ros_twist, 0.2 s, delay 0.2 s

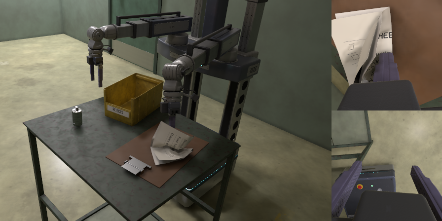R 608 -202 23, 0 0 -100, -17 -98 0, 80. L 711 404 37, 20 27 -94, -55 -77 -33, 0. Camera 1398 955 623, -67 -57 -47, -68 72 9

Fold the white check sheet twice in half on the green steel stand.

right_twist: {linear: {x: 0.000, y: 0.000, z: 0.000}, angular: {x: 0.00, y: 0.00, z: 0.00}}
right_gripper: {position: 0.080}
left_twist: {linear: {x: 0.009, y: 0.014, z: -0.024}, angular: {x: -0.44, y: 0.28, z: 0.01}}
left_gripper: {position: 0.000}
